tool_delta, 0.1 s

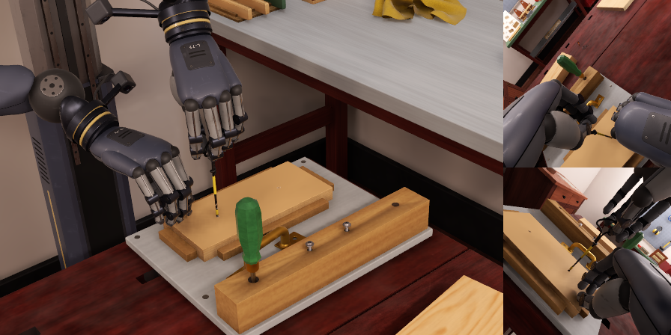R -136 581 879, 33 92 -21, 77 -39 -50, 1, tips 15 39 123, 21 56 125, 4 56 125, -12 57 121, -28 58 110. L -96 485 873, 0 100 2, -32 -2 95, 0, tips 11 -49 119, 22 -52 123, 2 -60 126, -12 -54 120, -28 -55 109. Base. Camera 617, -3 51 86, 100 6 0

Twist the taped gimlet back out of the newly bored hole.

R499495506501499500517t498483503 L500502476500500523533t503527505i500481502m501486499r500480502l500480501 B500500500
